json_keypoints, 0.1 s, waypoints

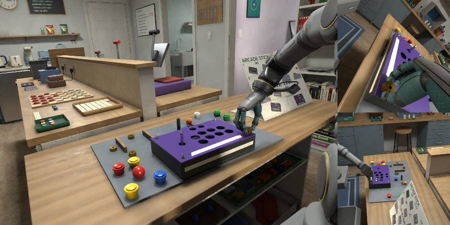R 411 -203 84, 0 0 -100, 27 96 0, 18, tips 13 23 104, 20 54 105, 5 54 105. Base. Camera -5 317 358, 82 -47 -31, -51 -86 -6
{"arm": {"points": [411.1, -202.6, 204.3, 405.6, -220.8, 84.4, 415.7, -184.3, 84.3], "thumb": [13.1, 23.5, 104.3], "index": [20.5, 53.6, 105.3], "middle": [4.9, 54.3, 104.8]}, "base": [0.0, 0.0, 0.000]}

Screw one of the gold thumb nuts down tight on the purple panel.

{"arm": {"points": [410.0, -202.0, 200.4, 407.0, -213.9, 80.5, 413.8, -191.6, 80.4], "thumb": [14.5, 33.6, 101.9], "index": [19.4, 47.3, 103.3], "middle": [4.8, 51.0, 103.7]}, "base": [0.4, 0.5, 0.000]}
